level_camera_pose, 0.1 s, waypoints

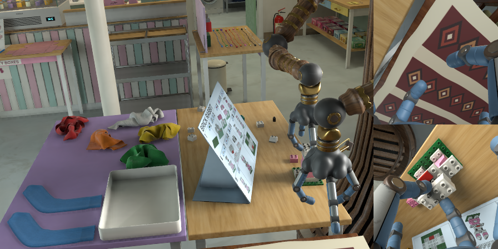R 393 774 1449, 0 100 0, -100 0 5, 26, tips 0 -22 178, 115 0 177, 0 23 178, -115 0 177. L 342 752 1056, 0 100 0, 100 0 -9, 53, tips 0 36 166, 146 0 158, 0 -36 166, -146 0 158. Base. Camera 909, -3 41 91, 100 8 0
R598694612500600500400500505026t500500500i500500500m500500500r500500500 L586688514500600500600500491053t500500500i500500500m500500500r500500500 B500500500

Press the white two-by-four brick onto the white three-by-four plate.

R599694612500600500400500506012t500512494m500483491 Lm500500499r500500501
